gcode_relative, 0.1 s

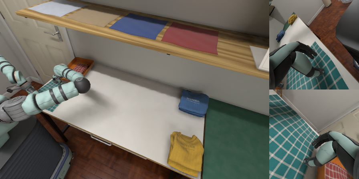R 485 -125 842, 2 0 -100, 29 96 1, 43, tips 13 12 104, 17 67 105, 4 67 105. L 297 -86 841, 0 0 -100, 17 99 0, 42, tips 13 -12 104, 18 -67 106, 3 -67 106. Base. Camera -149 -835 1641, 67 11 -74, 21 -98 5

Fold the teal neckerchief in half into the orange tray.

T1 G91 G1 X0.0 Y0.0 Z0.0 A0.0 B0.0 C0.0 S42.7
T2 G91 G1 X-0.5 Y-0.3 Z-0.1 A0.0 B0.0 C0.0 S42.1
